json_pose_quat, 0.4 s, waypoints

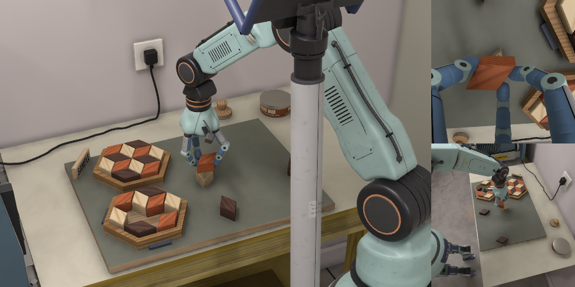R 461 250 108, 0 0 -100, 51 86 0, 32, tips 0 -41 147, 13 8 145, -13 8 146. Base. Camera -928 630 1111, 80 -24 -55, -30 -96 -1
{"arm": {"position": [0.461, 0.250, 0.108], "rotation": [0.000, 0.265, 0.964, -0.001], "gripper": 0.032, "thumb": [0.000, -0.041, 0.147], "index": [0.013, 0.008, 0.145], "middle": [-0.013, 0.008, 0.146]}, "base": [0.000, 0.000, 0.000]}

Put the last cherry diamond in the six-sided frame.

{"arm": {"position": [0.393, 0.375, 0.109], "rotation": [0.002, 0.226, 0.974, 0.004], "gripper": 0.017, "thumb": [0.000, -0.036, 0.145], "index": [0.013, 0.004, 0.144], "middle": [-0.012, 0.002, 0.145]}}
